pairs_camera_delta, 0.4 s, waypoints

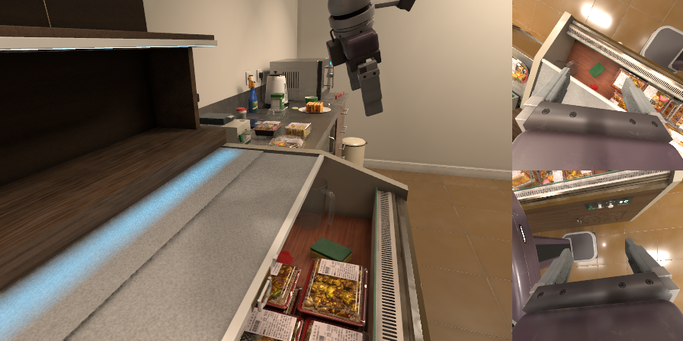R 585 -109 434, -39 81 43, 28 -34 90, 94. L 203 -142 578, 36 72 59, 0 63 -77, 94. Camera 544, -3 -93 -37

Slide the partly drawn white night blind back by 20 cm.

R: position x=+0 y=+0 z=+0 | L: position x=-9 y=+24 z=-11 rotation rx=-2.8 ry=-5.7 rz=+1.1 grip=-58
